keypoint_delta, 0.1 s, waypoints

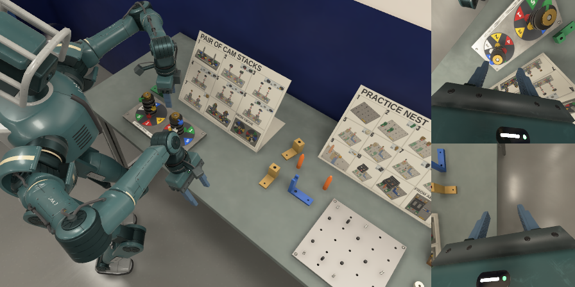R -52 877 463, 39 90 -21, -49 1 -87, 60. L -160 834 811, 0 100 0, 9 0 100, 60. Base. Camera 1038, 0 81 59, 100 0 0

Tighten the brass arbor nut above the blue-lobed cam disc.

R500499502500501498499500498 L467470552498499500500499500 B500500500
